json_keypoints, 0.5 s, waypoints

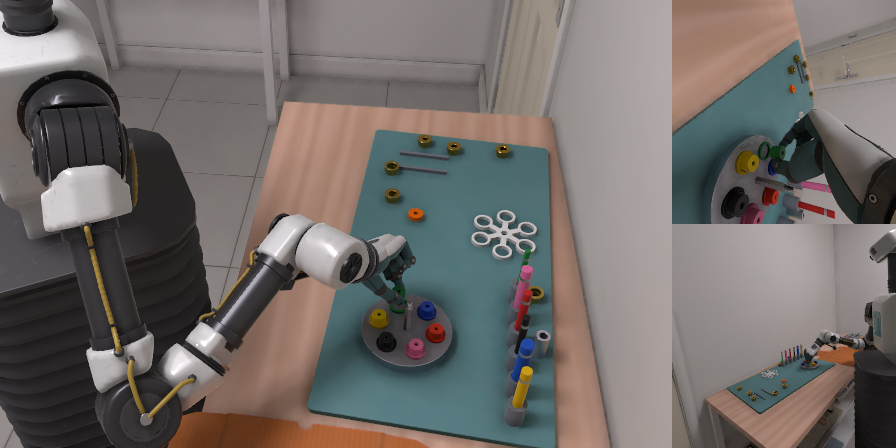R 428 -288 70, 46 -27 -84, 51 86 0, 7, tips 15 31 124, 16 61 125, 7 45 63, -10 43 56, -22 42 51. Base. Camera 29 -974 970, 28 66 -69, 92 -39 0
{"arm": {"points": [372.8, -255.6, 171.6, 421.4, -299.8, 70.3, 435.2, -276.3, 70.3], "thumb": [15.1, 30.7, 124.0], "index": [15.5, 61.0, 125.1], "middle": [6.8, 44.8, 62.9], "ring": [-9.8, 42.8, 55.9], "little": [-22.1, 42.1, 51.1]}, "base": [0.0, 0.0, 0.000]}

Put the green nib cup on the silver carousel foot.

{"arm": {"points": [370.9, -255.4, 158.8, 421.2, -296.3, 57.3, 431.3, -279.1, 57.3], "thumb": [16.9, 44.2, 120.1], "index": [17.4, 48.8, 121.1], "ring": [-9.9, 42.9, 55.6], "little": [-21.8, 42.2, 51.2]}, "base": [0.0, -0.1, 0.000]}
